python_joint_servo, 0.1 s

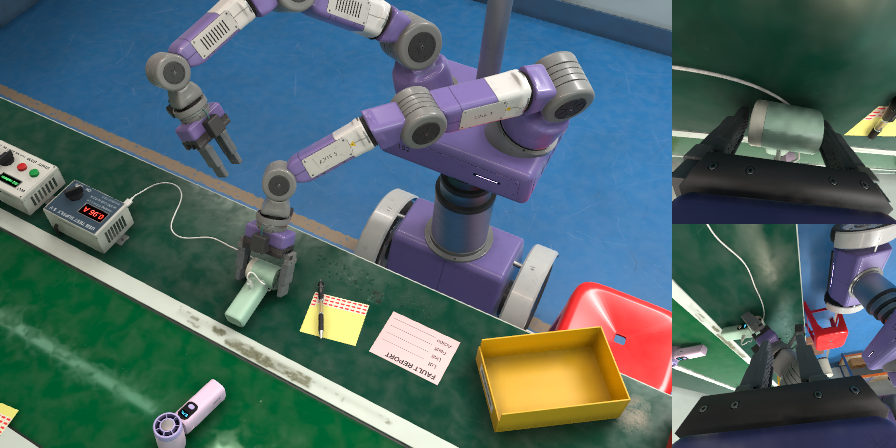R joints 33 37 16 63 -2 83 -108, 506 -348 952, 2 47 -88, -100 3 0, 34. L joints -41 93 -12 32 -37 50 60, 618 -213 771, 55 7 -83, -3 100 6, 94. Torso joints 130. Camera 1239 383 1983, -53 -34 -77, -51 86 -4
right.servo_j([0.582, 0.640, 0.288, 1.102, -0.035, 1.447, -1.883])
right.gripper.move(0.034)
left.servo_j([-0.717, 1.618, -0.211, 0.555, -0.638, 0.870, 1.042])
left.gripper.move(0.094)
torso.move(0.130)

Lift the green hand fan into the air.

left.servo_j([-0.716, 1.618, -0.211, 0.553, -0.637, 0.871, 1.042])
left.gripper.move(0.054)
